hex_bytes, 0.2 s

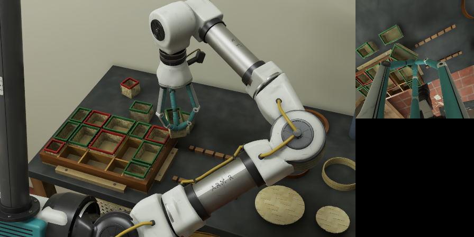R -34 813 896, 0 100 0, 18 0 -98, 0, tips 0 -7 199, 5 4 198, -4 4 199. Base. Camera 920, -3 66 75, 100 4 0

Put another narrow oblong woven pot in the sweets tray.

569888805814804A90F37800800800800800800800800800800800800
